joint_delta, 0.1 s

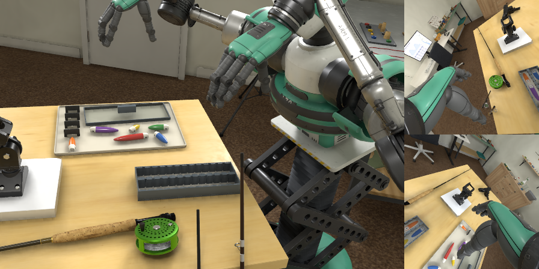R joints 116 53 -59 109 -103 103 -129, 520 -192 1092, 0 0 -100, 100 0 0, 96, tips 15 -12 123, 21 106 124, 4 106 125, -13 107 122, -28 104 102. L joints 112 51 -47 120 82 -115 61, 444 173 1107, 0 0 -100, -100 0 0, 96, tips 15 12 123, 21 -106 124, 4 -106 125, -13 -107 122, -28 -104 102. Torso joints 141. Base. Camera 867 733 1428, -45 -73 -52, -87 48 9

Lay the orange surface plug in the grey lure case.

Ri498500500m500481499r500489501l500498501 B500500500
